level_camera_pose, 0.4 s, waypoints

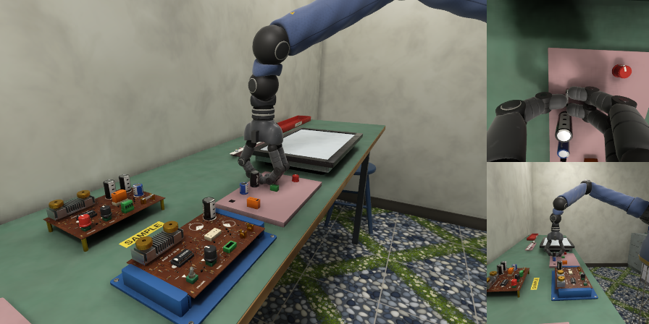R 50 300 748, 0 100 1, 84 1 -54, 0, tips 0 -13 159, 15 9 160, -15 9 160. Camera 311, 0 31 95, 100 1 0
R513575437500600501584501446000t500500500i500500500m500500500

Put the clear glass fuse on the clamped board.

R513572437t500502497i500497498m500498498
